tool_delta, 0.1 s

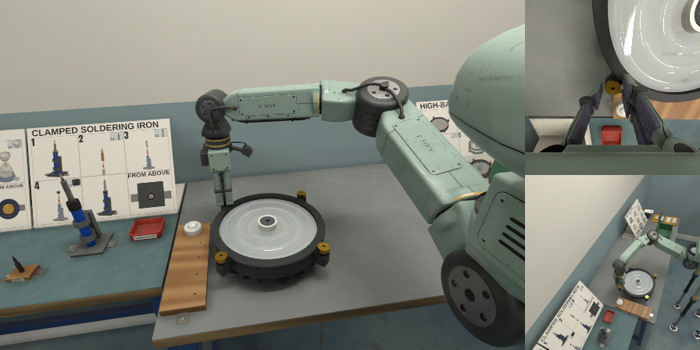R -120 391 623, 0 100 0, 14 0 -99, 32. Base. Camera 493, -2 47 88, 100 4 0

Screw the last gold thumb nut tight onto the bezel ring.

R500500501500500492500
